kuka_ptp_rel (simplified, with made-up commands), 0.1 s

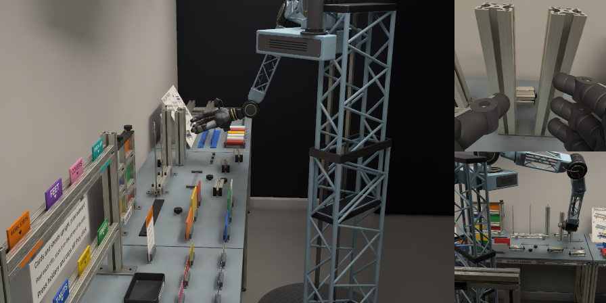R joints 38 95 22 85 -81 -48 85, 783 -4 954, 68 65 -35, 69 -72 1, 47, tips 0 -36 176, 30 34 178, 0 34 178, -30 34 178. Torso joints 925. Base. Camera -1245 1717 1621, 70 -66 -28, -69 -73 1

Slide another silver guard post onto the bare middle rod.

PTP_REL {A1 -0.41, A2 0.36, A3 -0.31, A4 -1.73, A5 -0.84, A6 -0.15, A7 1.71}
GRIP(46.9)
